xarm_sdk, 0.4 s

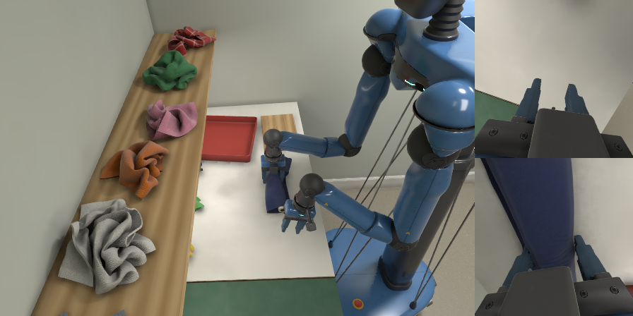R 440 -166 789, 1 0 -100, 100 0 1, 62. L 397 127 847, 26 0 -97, -97 0 -26, 40. Base. Camera 497 844 1855, 6 -73 -68, -100 -1 -8
right.set_servo_cartesian([440.4, -165.6, 789.1, 179.4, 0.0, 90.1])
right.set_gripper_position(564)
left.set_servo_cartesian([397.1, 126.9, 847.1, -164.9, -0.1, -90.3])
left.set_gripper_position(363)
base.move(0.0, 0.0, 0.0)

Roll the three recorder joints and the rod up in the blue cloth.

right.set_servo_cartesian([442.5, -166.0, 789.6, 179.3, 0.0, 90.2])
right.set_gripper_position(646)
left.set_servo_cartesian([397.2, 126.9, 846.5, -165.0, -0.1, -90.3])
base.move(0.1, 0.1, 0.0)
